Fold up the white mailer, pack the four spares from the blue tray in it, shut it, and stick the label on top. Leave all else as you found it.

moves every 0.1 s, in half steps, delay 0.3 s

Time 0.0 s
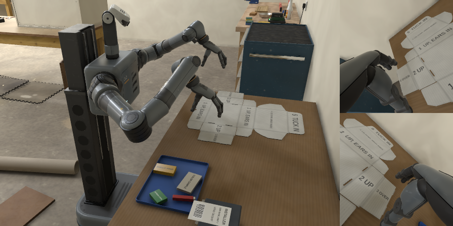C528 R537654541500600500598500478096t517487622i529606624m506607625r482607621e469634473 L556641653500600500402500521096t517513622i529394623m506393625r482393621e472637709

hold
R500498500 L500496500
R500490500e500490500 L500490500e500490500
R500480500e500480500 L500482500e500480500
R500472500e500472500 L500472500e500472500
R499464498e500464500 L497464500e500466500
R500456500e501460502 L499456498e502460499
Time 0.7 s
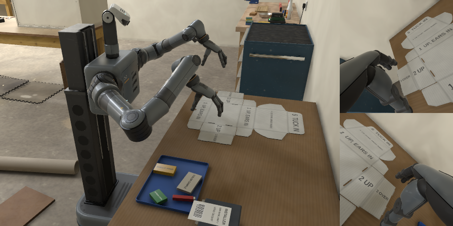C528 R537653541500600500598500478096t517487622i529606624m506607625r482607621e469633473 L556639653500600500402500521096t517513622i529394623m506393625r482393621e472636709

R500448500e503456500 L500450500e503454500
R500460500e500462500 L500460500e500460500
R498464501e500462500 L500462500e500464500
R498462501e500462500 L500460500e500462500
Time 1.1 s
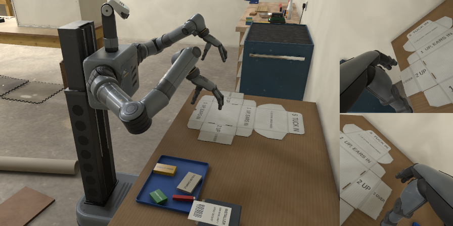C528 R537644541500600500598500478096t517487622i529606624m506607625r482607621e469625473 L556630653500600500402500521096t517513622i529394623m506393625r482393621e473629709

R500458500e500460500 L500460500e500460500
R500460500e500460500 L500460500e500460500
R500462500e500460500 L500462500e500462500
R500464500e500464500 L500462500e500462500
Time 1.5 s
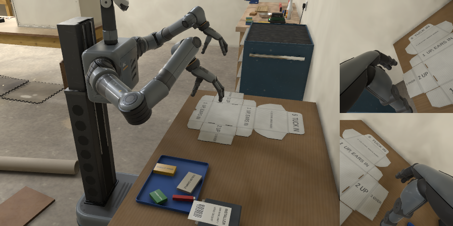C528 R537634541500600500598500478096t517487622i529606623m506607625r482607621e470614473 L556620653500600500402500521096t517513622i529394623m506393625r482393621e473617709

R500464500e500464500 L500462500e500462500
R500464500e500464500 L500462500e500464500
R500462500e500462500 L500464500e500464500
R500462500e500462500 L500464500e500464500
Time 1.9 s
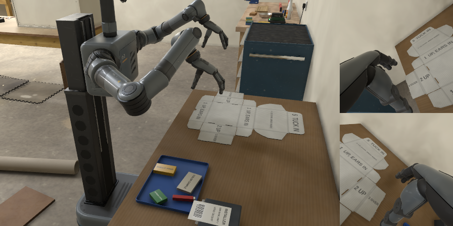C528 R537625541500600500598500478096t517487622i529606623m506607625r482607621e470605473 L556611653500600500402500521096t517513622i529394623m506393625r482393621e473609709

R499464498e499464498 L500464500e500464500
R499468498e499468498 L500468500e500468500
R500470500e500470500 L500470500e498470501
R500468500e501470502 L500468500e500470500
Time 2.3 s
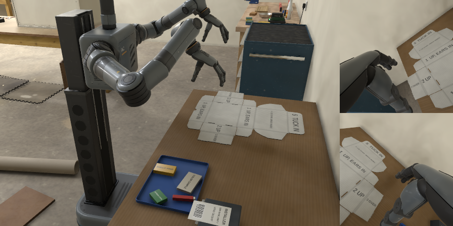C528 R537618541500600500598500478096t517487622i529606623m506607625r482607621e470599473 L556604653500600500402500521096t517513622i529394623m506393625r482393621e473603709

R500468500e500468500 L498466501e500468500
R498470501e500470500 L497470500e500470500
R498472501e500472500 L499474498e500472500
R500472500e500472500 L500472500e500472500
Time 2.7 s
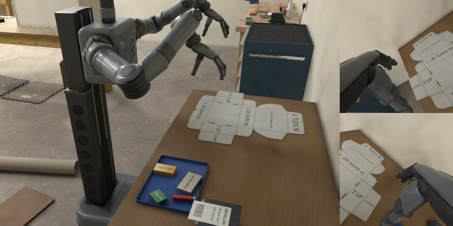C528 R537611541500600500598500478096t517487622i529606623m506607625r482607621e469592473 L556597653500600500402500521096t517513622i529394623m506393625r482393621e473596709

R502472499e500472500 L500470500e500470500
R500472500e500472500 L500472500e500472500
R500472500e500472500 L500472500e500472500
R500472500e500472500 L500472500e500472500
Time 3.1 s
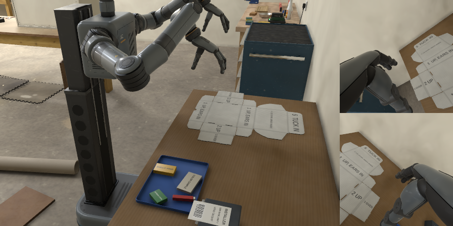C528 R537605541500600500598500478096t517487622i529606623m506607625r482607621e470586473 L556591653500600500402500521096t517513622i529394623m506393625r482393621e473589709

R500470500e500472500 L500470500e500472500
R498470501e500470500 L500470500e500470500
R498470501e500470500 L500470500e500470500
R500474500e497472500 L500474500e497472500
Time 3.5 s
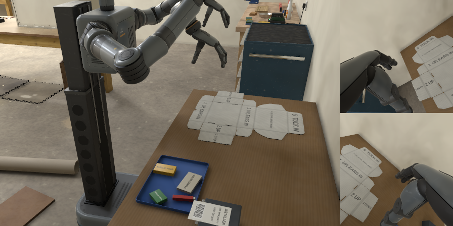C528 R537597541500600500598500478096t517487622i529606623m506607625r482607621e470578473 L556584653500600500402500521096t517513622i529394623m506393625r482393621e473581709

R500484500e496476498 L500484500e496478501
R500494500 L499494498
hold
L500498500
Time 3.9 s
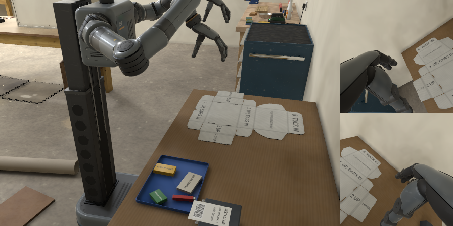C528 R537592541500600500598500478096t517487622i529606623m506607625r482607621e469571473 L556578653500600500402500521096t517513622i529394623m506393625r482393621e472575709

hold
R499498498
hold
B507500495
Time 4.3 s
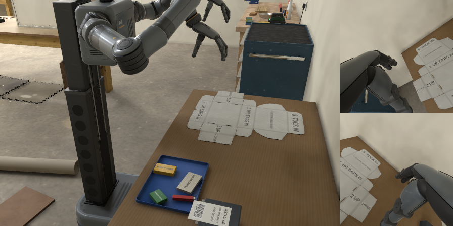C528 R537592541500600500598500478096t517487622i529606623m506607625r482607621e469571473 L556578653500600500402500521096t517513622i529394623m506393625r482393621e472575709

B521500487
B536499477
B547499469
L515506491 B553498466
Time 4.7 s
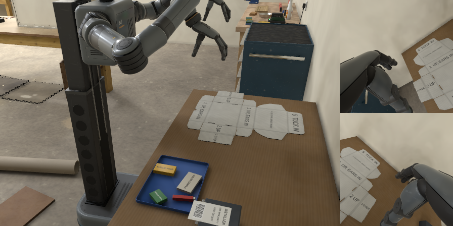C528 R537591540501600500597499478096t517487622i529606623m506607625r482607621e470571472 L557578652501600500402501521096t517513622i529394623m506393625r482393621e474575709

B553498467
B548499470
B538499478
B524499486
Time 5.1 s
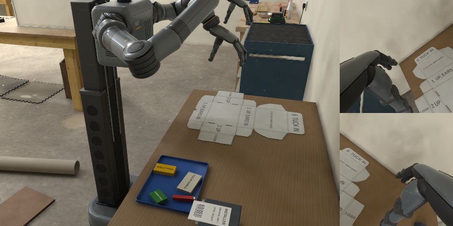C528 R554592523500600500595500468096t517487622i529606623m506607625r482607621e478571464 L585579632500600500405500531096t517513622i529394623m506393625r482393621e502575699

L493496508
hold
hold
hold
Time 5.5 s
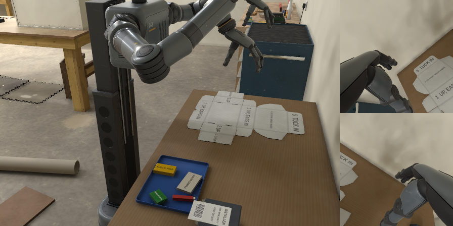C528 R564593510500600501593501462096t517487622i529606623m506607625r482607621e485571455 L602579618500600501407499537096t517513622i529394623m506393625r482393621e527575688

hold
L506504495
hold
hold
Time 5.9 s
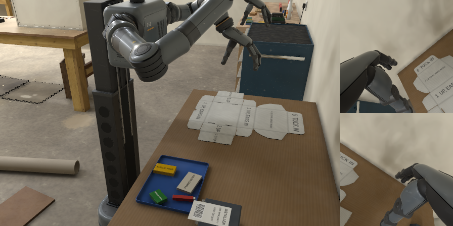C528 R563592512500600500593500463096t517487622i529606623m506607625r482607621e485571455 L600578620500600500407500536096t517513622i529394623m506393625r482393621e526575688

hold
hold
hold
Lm500508500r500502501
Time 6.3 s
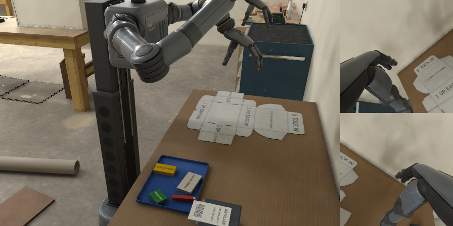C528 R563592512500600500593500463096t517487622i529606623m506607625r482607621e485571455 L600578619500600500407500536096t517513622i529394623m506393625r482393621e526575688

Lm500530495r502525501
Lm500552475r505554485
Li500501500m500550455r504558459
Lm500529459r502537448
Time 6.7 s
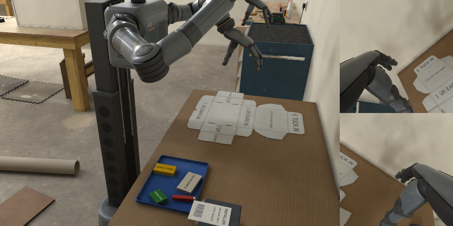C528 R563592512500600500593500463096t517487622i529606623m506607625r482607621e485571455 L600578619500600500407500536096t517513622i529394623m506399625r482395622e526575688

Lm500509477
hold
Lm500500498r500500495
Lm500500499
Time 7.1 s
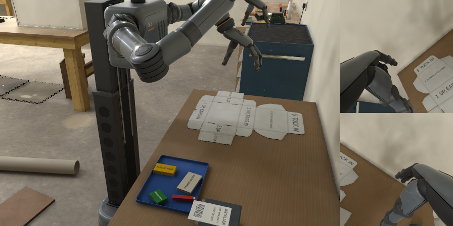C528 R563592512500600500593500463096t517487622i529606623m506607625r482607621e485571455 L600578619500600500407500536071t517513622i529395624m506455579r487460576e526575688

Rm500492500r500498500
Rm500470495r502475501
Rm500448475r505446485
Ri500499500m500450455r504442459
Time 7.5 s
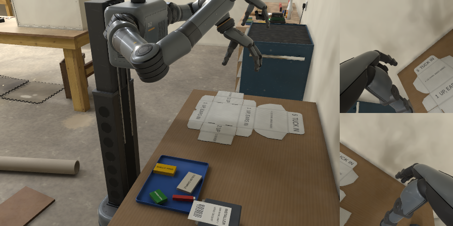C528 R563592512500600500593500463096t517487622i529606623m506605625r482606621e485571455 L600578619500600500407500536071t517513622i529395624m506456575r487460567e526575688

Rm500471459r502464447
Rr500488467
hold
Rm500500498r500500495
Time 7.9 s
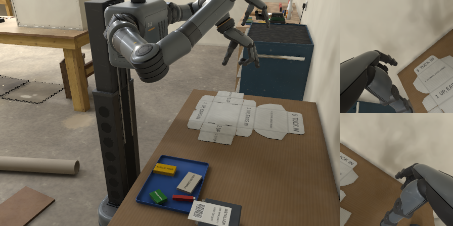C528 R563592512500600500593500463073t517487622i529605624m506548589r487545592e485571455 L600578619500600500407500536071t517513622i529395624m506456575r487460567e526575688

Rt500503501i499492501m500500499 L501510502500504500500t500497501i499508501
Rt500508502i499486502 L505548509499522498500t500492502i499514502
Rt500512501i499485497 L508586517496538498500t500488501i499515497
Rt500511501i499487492 L509602521495544496500t500489501i499513492
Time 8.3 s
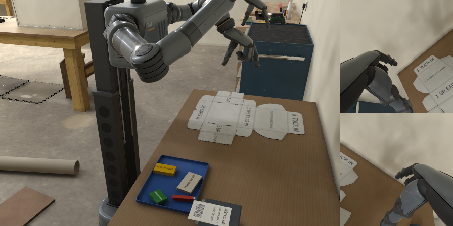C528 R563592512500600500593500463070t517487622i529604624m506544576r487540568e485571455 L600578619500600500407500537071t517513622i529396624m506456575r487460567e526575688

Rt500510497i499488486 L510602523495546496500t500490497i499512486
Rt500511491i499489488 L510602520495546496500t500489491i499511488
Rt500512485i500495493 L511602517496546498500t500487485i500505493
Rt500511487i500497498 L510602520498546497500t500489487i500503498
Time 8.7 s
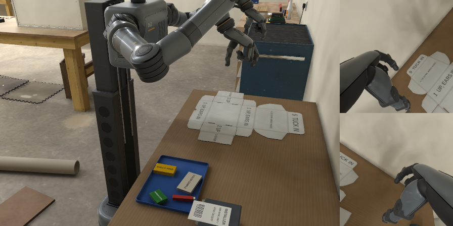C528 R563592512500600500593500463047t517500624i527584619m506544575r487540567e485571455 L602597623501600497421503561047t517500624i527416619m506456575r487460567e520588688

Rt500506495 L510600520496546495500t500494495
Rt500503503i499492498m500500498r500500499 L510600520495546496500t500498503i499508498m500500498r500500499
Rt500500499i500498500m500500499r500500501 L510600520496546498500t500497499i500502500m500500499r500499500
Rt500501497r500500501 L510600520498546497500t501493496i500504499m500500499r500500499
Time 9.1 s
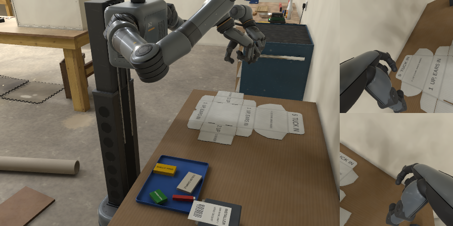C528 R563592512500600500593500463027t517516609i527575609m506544575r487540567e485571455 L605622628502600493451507587027t517484609i527425609m506456575r487460567e515599685

Rt500500497m500500501 L510600520496546495500t501487494i499507497m500500497r500500497
Rt500502499 L510600520496546495500t501485495i499512495
L509590518498540497500t499505501i500495502m500500502r500500502
L506552511499524498500
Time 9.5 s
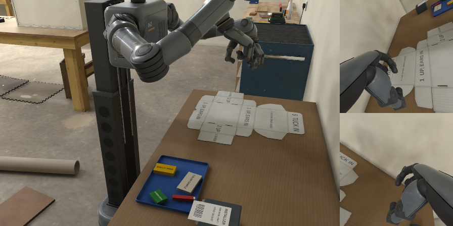C528 R563592512500600500593500463024t517517608i526573609m506544574r487540567e485571455 L606642632500599489480511597019t518478608i526430608m506456574r487460566e518603681

hold
L498498501i500497500
hold
hold
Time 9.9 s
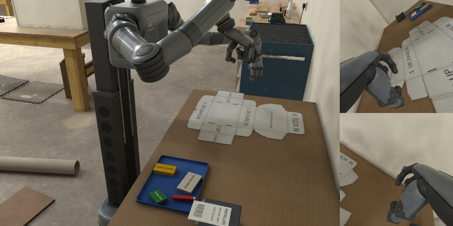C528 R563592512500600500593500463023t517519608i526573609m506544575r487540567e485571455 L608658634499599486504514599021t517480608i526427609m506456575r487460567e526607674

hold
L503500500
R500500500 L501500502
R500500500
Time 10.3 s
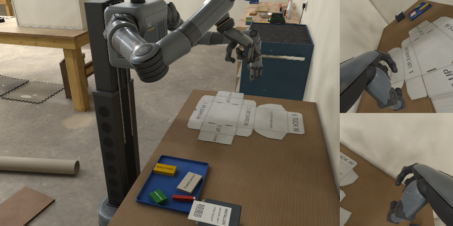C528 R563592512500600500593500463023t517519608i526573609m506544575r487540567e485571455 L608657635499599487504513599023t517481608i526427609m506456575r487460567e526607674

hold
hold
hold
R500502503503500500500
R496506511507498502500 L500500500
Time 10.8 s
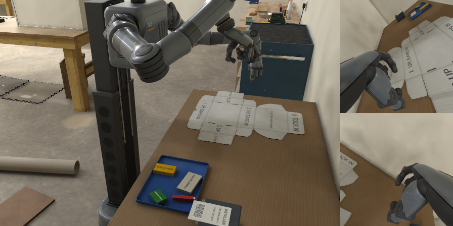C528 R563592512500600500593500463023t517519608i526573609m506544575r487540567e485571455 L608657635499599487504513599023t517481608i526427609m506456575r487460567e526607674

R491514522514498505500
R489520531520498507500e498510501
R486524541527496509500e496508501
R481524550535496513500e493516500
R473522561543498517500e490526500
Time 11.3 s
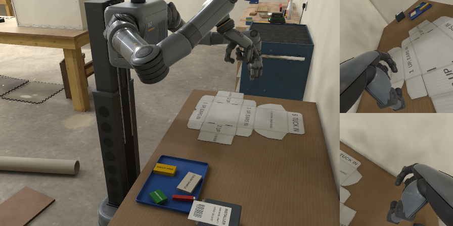C528 R562594514498600506593504464023t517519608i526573609m506544575r487540567e485573456 L608657635499599487504513599023t517481608i526427609m506456575r487460567e526607674

R470520569550500519500e492526503
R467512576557504522500e490526503
R465500580564508527500e488532504
R467488578570510532500e484538505
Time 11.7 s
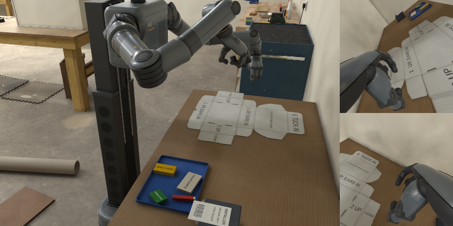C528 R556599529486592536592525470023t517519608i526573609m506544575r487540567e483578456 L608657635499599487504513599023t517481608i526427609m506456575r487460567e526607674

R470474573575514538500e481540505
R479460564580520545500e476542505
R491446550585526551500e476542508
R509438531587530557500e472544509
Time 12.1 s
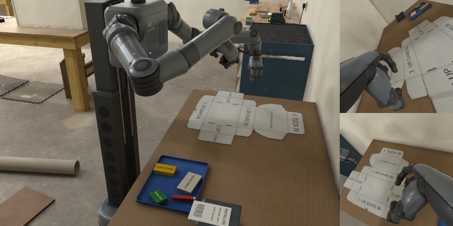C528 R549598545474566571583552482023t517519608i526573609m506544575r487540567e481583456 L608657635499599487504513599023t517481608i526427609m506456575r487460567e526607674

R530438512587534564500e471548512
R556450500592540568500e475556519
R581476491592548571500e475564527
R599512472590554577500e473566534
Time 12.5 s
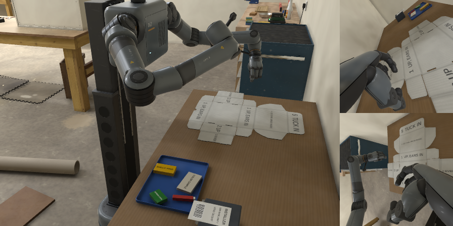C528 R549583558480492598551584517023t517519608i526573609m506544575r487540567e475595458 L608657635499599487504513599023t517481608i526427609m506456575r487460567e526606674

R606556454586556585500e469566539
R601606445579556593500e466564541
R583654447572556601500e466560544
R554696456567554607500e461556545
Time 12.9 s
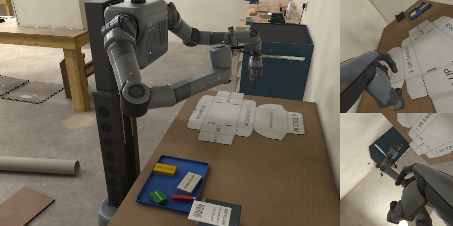C528 R566577554527439575521579557023t517519608i526573609m506544575r487540567e471605463 L608657635499599487504513599023t517481608i526427609m506456575r487460567e526607674

R518730474561550612500
R474750499553544615500
R431752525545538614500e462542549
R431700522541536602500e478534547
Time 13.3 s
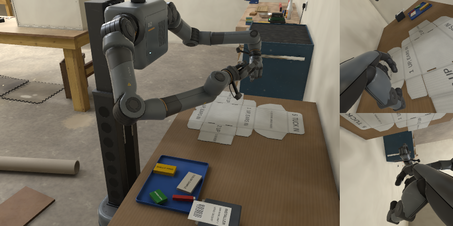C528 R586609541590460517504546589023t517519608i526573609m506544575r487540567e463618472 L608658635499599487504513599023t517481608i526427609m506456575r487460567e526607674

R492598486538542582500e520522540
R543524457534544564500e553512530
R548498461534540557500e561508527
R531490478536534553500e555504529
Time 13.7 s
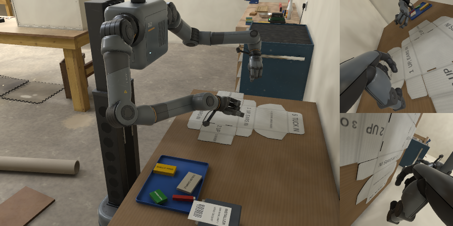C528 R576666541586548484511512599023t517519608i526573609m506544575r487540567e458628485 L608657635499599487504513599023t517481608i526427609m506456575r487460567e527606674

R515482493536528550500e549502531
R505478506533522546500e545500529
R498478514530516542500e539500525
R496476518528510536500e534498522
